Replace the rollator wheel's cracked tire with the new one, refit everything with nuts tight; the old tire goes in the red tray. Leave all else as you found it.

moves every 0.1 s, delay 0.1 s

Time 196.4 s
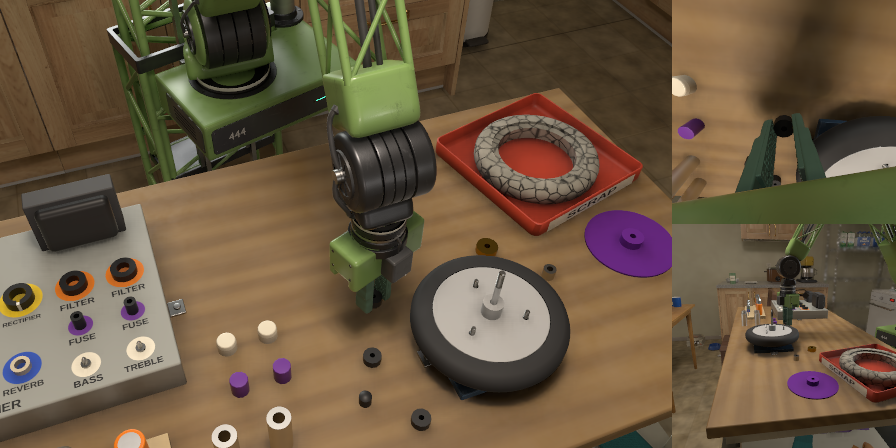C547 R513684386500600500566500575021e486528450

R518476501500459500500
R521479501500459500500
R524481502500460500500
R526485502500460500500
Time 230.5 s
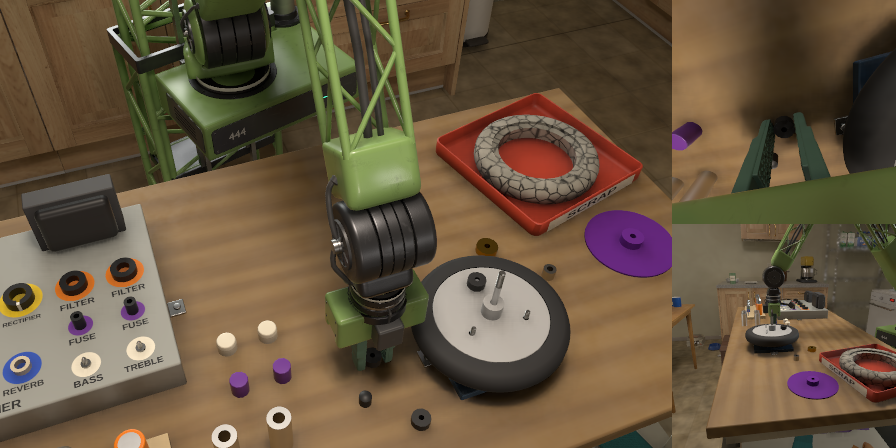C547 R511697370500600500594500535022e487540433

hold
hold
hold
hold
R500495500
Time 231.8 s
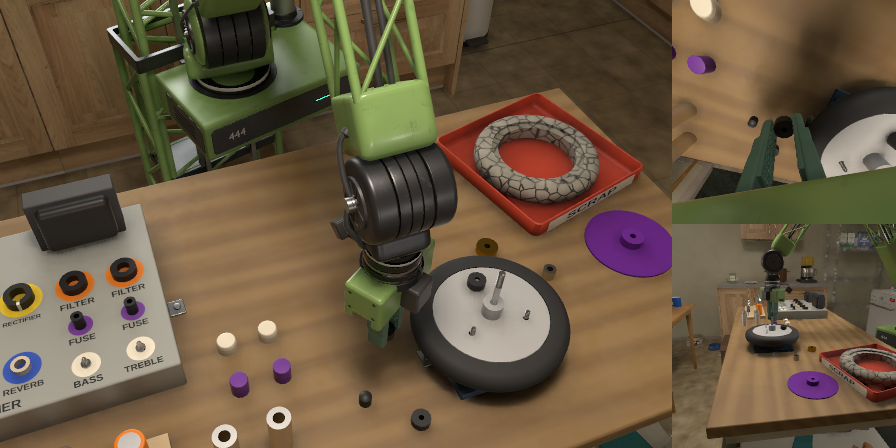C547 R516680370500600500546500589021e486532444

R521481500500460500500
R524485500500460500500
R526488500500459500500
R527491500500459500500
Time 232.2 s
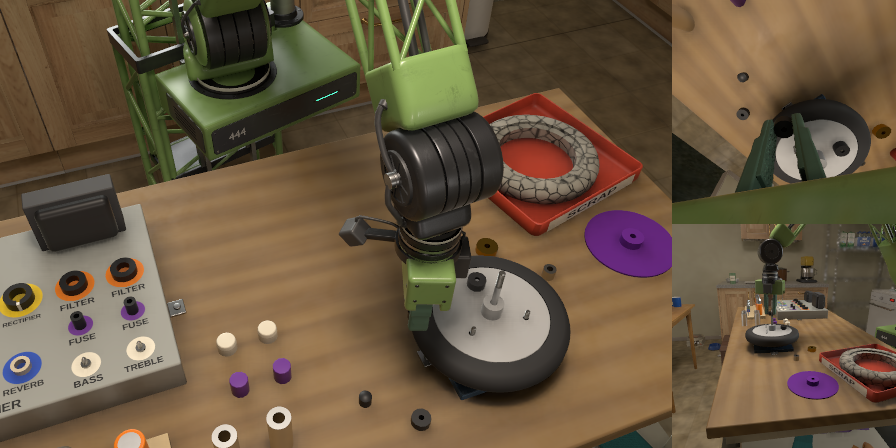C547 R526672370500600500486500599021e490531447

R528495500500460500500
R525500500500460500500
R521503500500459500500
R517506500500459500500
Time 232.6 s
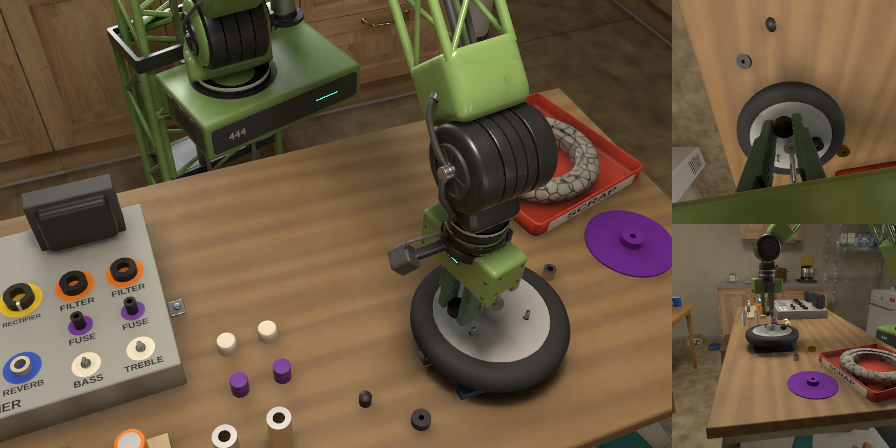C547 R537672370500600500432500573021e496532448

R512507500500460499500
R508507500500460499500
R504505500500460500500
R502504500500460500500
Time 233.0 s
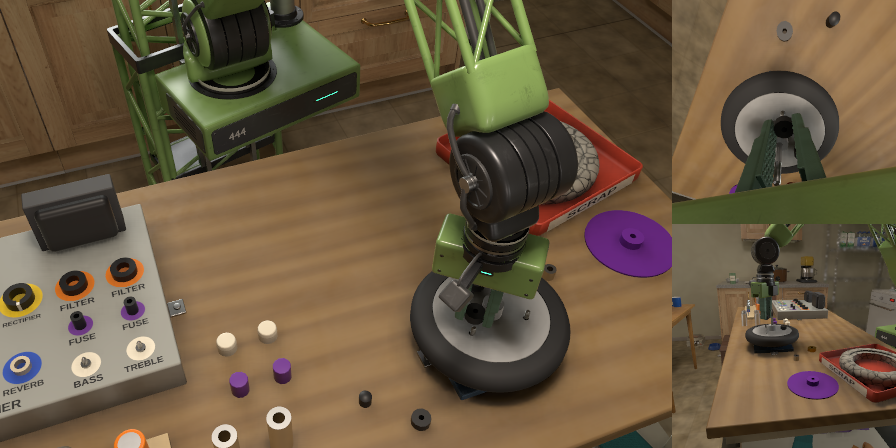C547 R541674370500600500402500521021e499534446

R500504500500461500500
R500503500500469500500
R500502500500480500500
R500501500500490500500
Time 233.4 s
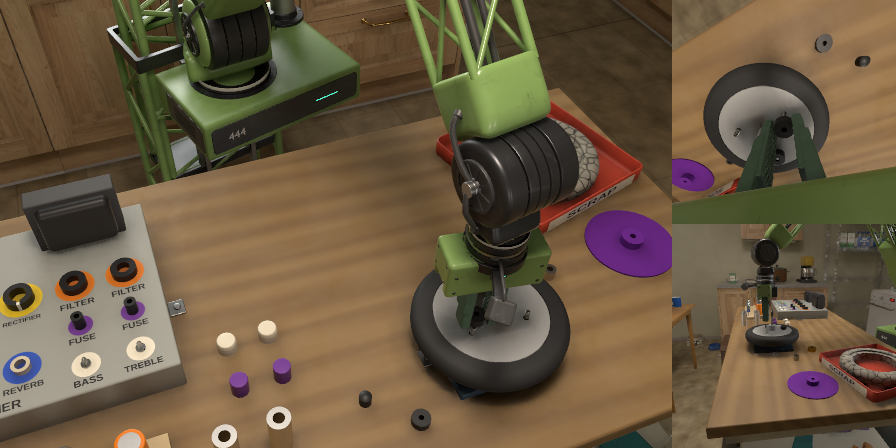C547 R541676370500600500403500475021e499535446

hold
hold
R500503499
R500505499
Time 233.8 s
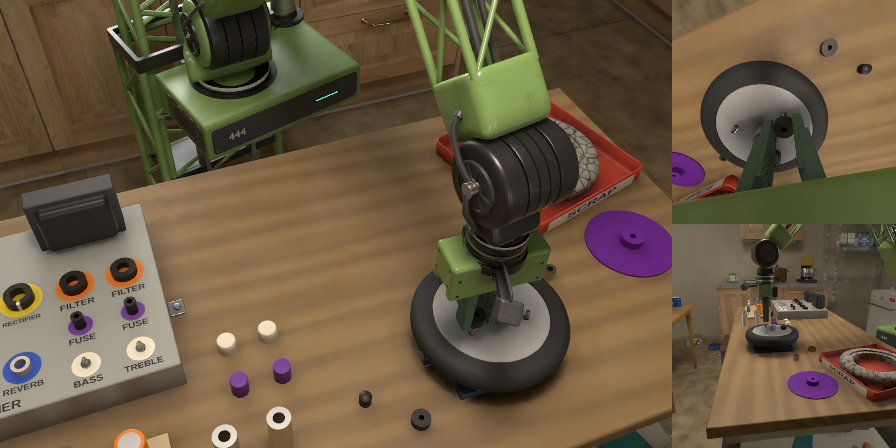C547 R541676370500600500404500472021e499535445

R500507500
R500507500
R500507500
R500507500
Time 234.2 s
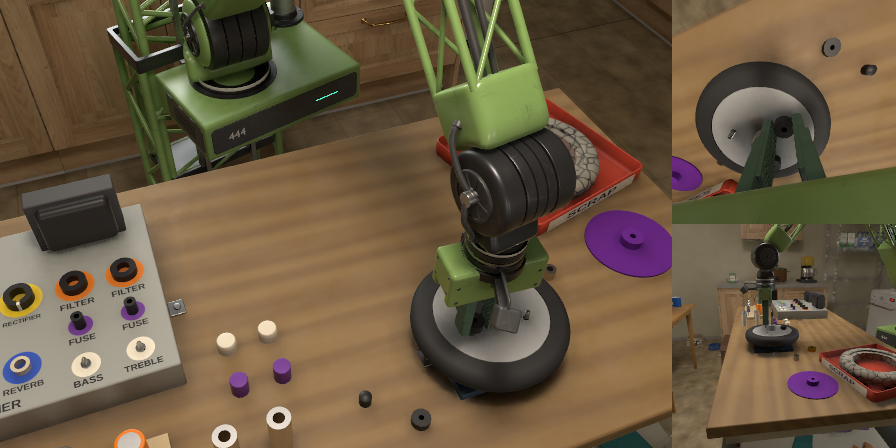C547 R541679370500600500404500472021e500536444

R500506500
R500504500
R500502500
hold
hold
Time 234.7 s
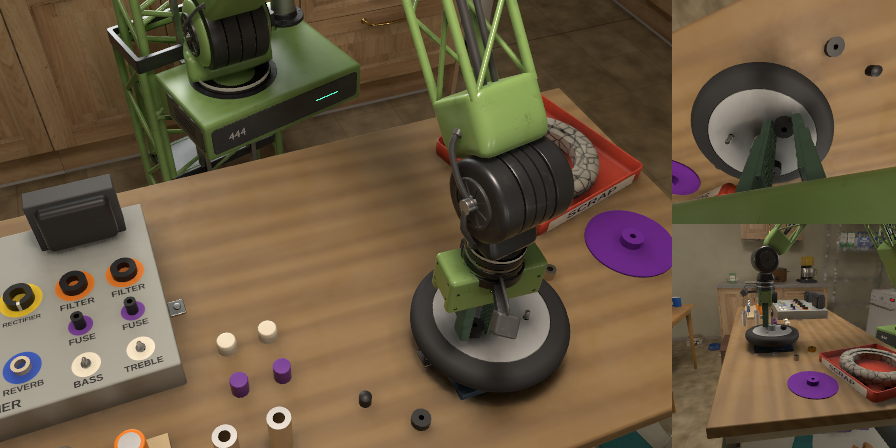C547 R541681370500600500404500472021e501537443

R499501500500517500500
R499501500500534500500
R499501500500541500500
R499501500500542500500
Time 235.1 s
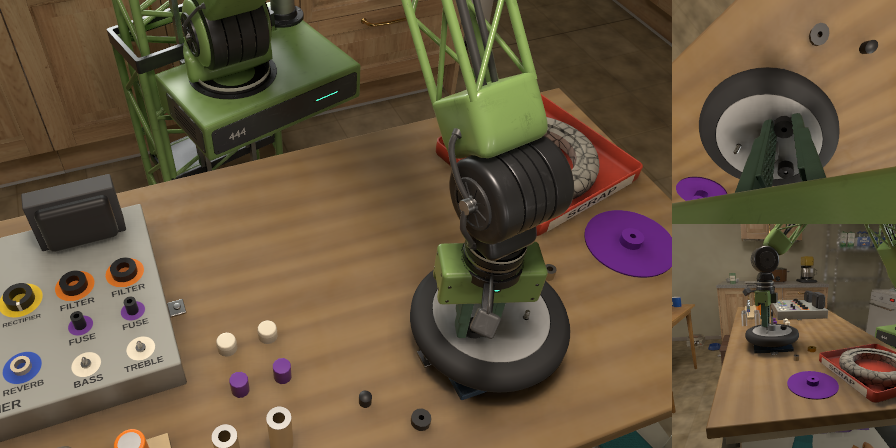C547 R541681370500600500401500512021e501537443

R499501500500542500500
R499501500500542500500
R499501500500543500500
R499501500500543500500
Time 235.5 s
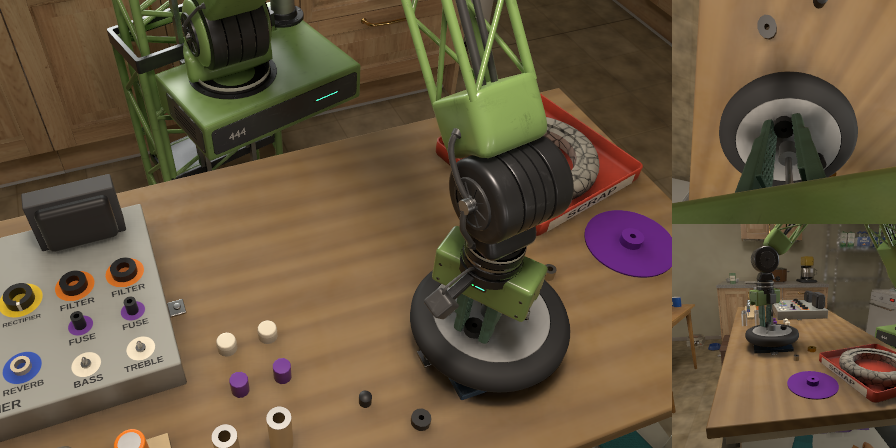C547 R541681370500600500427500568021e501537443

R499501500500542500500
R500501500500541500500
R500501500500541500500
R499501500500541500500
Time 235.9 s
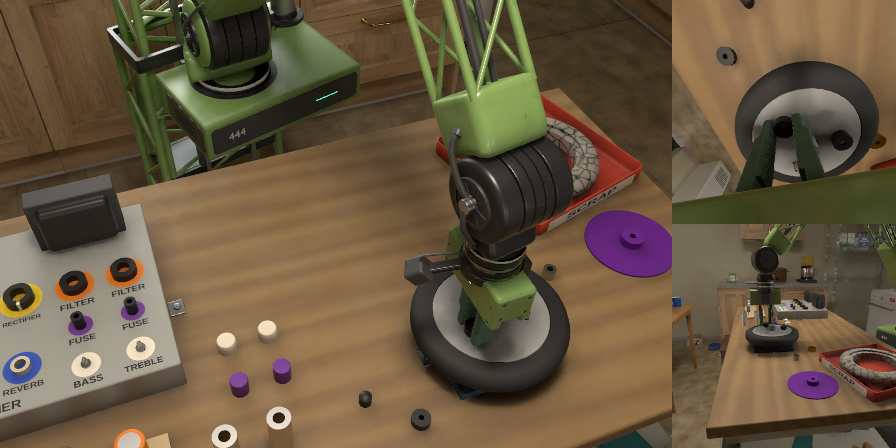C547 R541681370500600500479500598021e501537443

R499501500500540500500
R500501500500540500500
R500501500500541500500
R500501500500541500500
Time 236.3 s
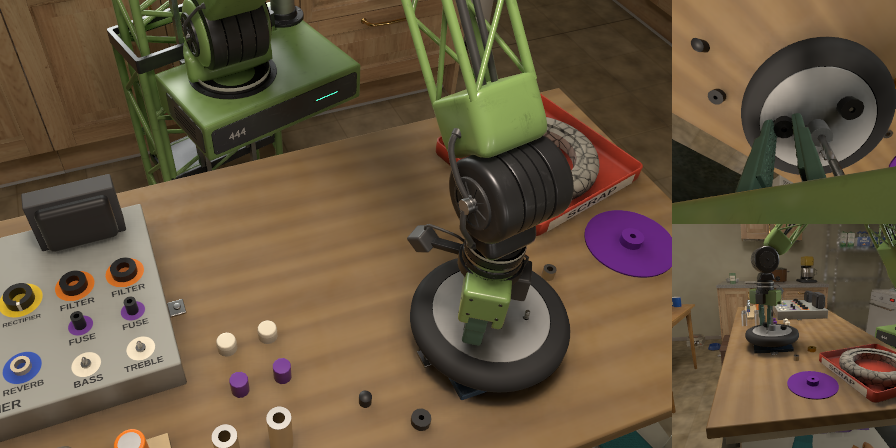C547 R541681370500600500538500592021e501537443

R500501500500541500500
R500501500500541500500
R500501500500541500500
R500501500500541500500
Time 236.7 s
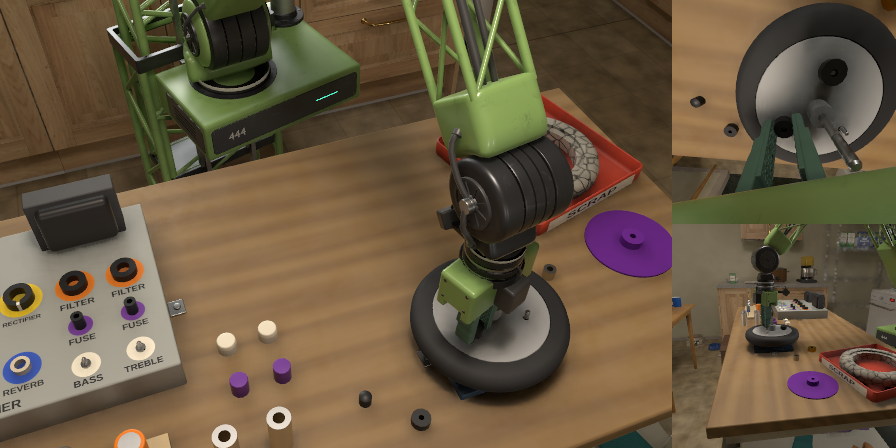C547 R541681370500600500584500554021e501537443

R500501500500540500500
R500501500500540500500
R500501500500541500500
R500501500500541500500
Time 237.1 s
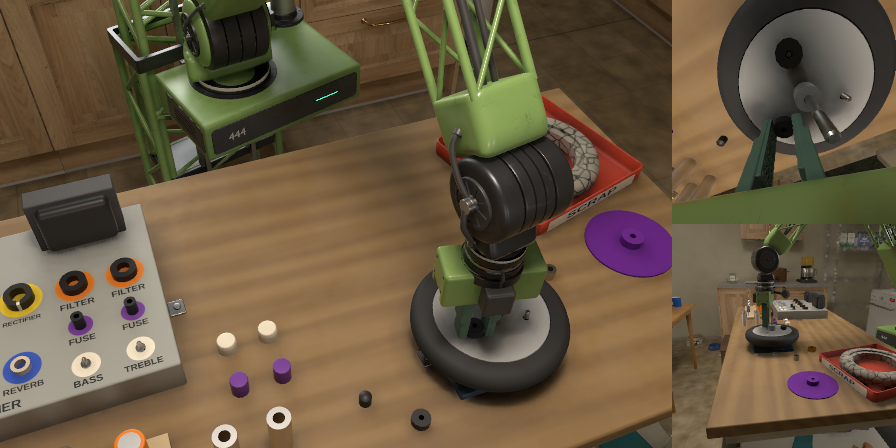C547 R541681370500600500600500497021e501537443

R500501500500541500500
R500501500500541500500
R500501500500541500500
R500501500500541500500
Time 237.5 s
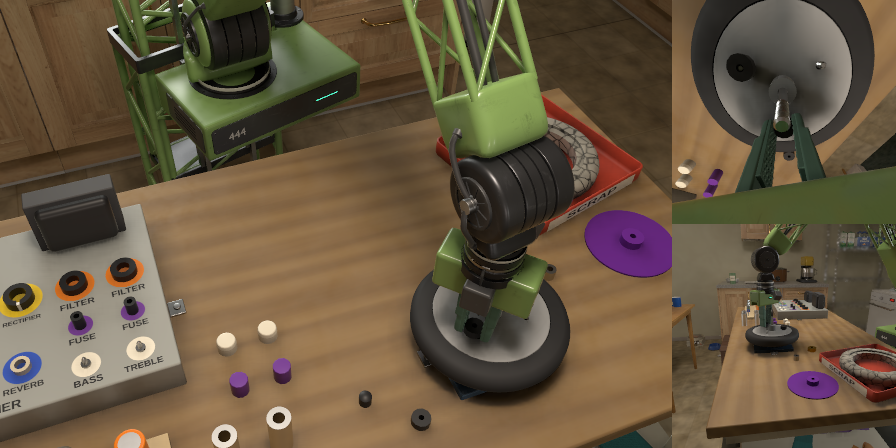C547 R541681370500600500580500440021e501537443

R500501500500541500500
R499501500500540500500
R499501500500540500500
R499501500500533500510
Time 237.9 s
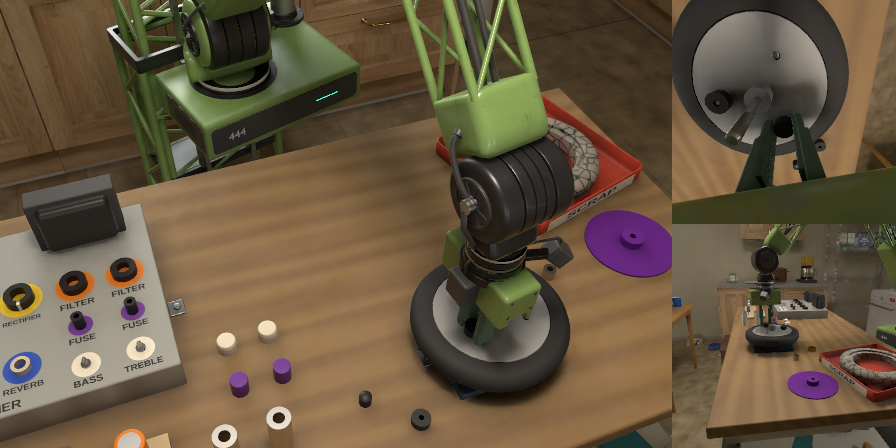C547 R541681370500600500533500406021e501537443

R500501500500518500509
R500501500
hold
R500500500500492500500
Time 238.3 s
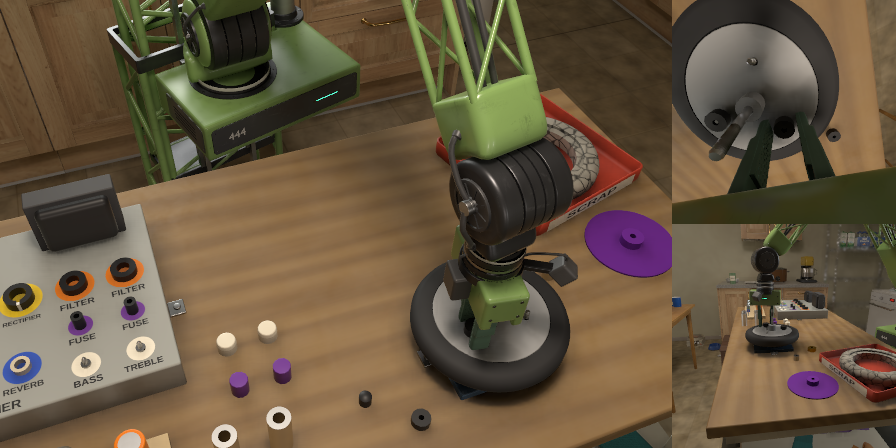C547 R541681370500600500518500402030e501537443

R500500500500477500500
R499500500500465500500
R499500500500460500500
R500500500500460500500
